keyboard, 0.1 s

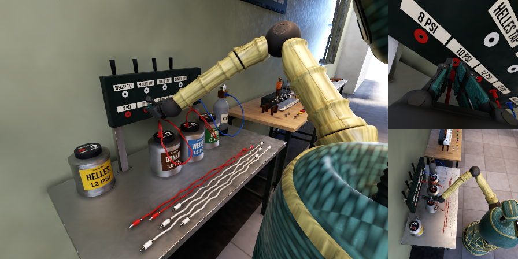R -230 296 951, -58 29 76, 63 -43 64, 14. Base. Camera 638, 0 39 92, 100 0 0

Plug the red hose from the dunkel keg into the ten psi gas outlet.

> a3 r1 w6 x14
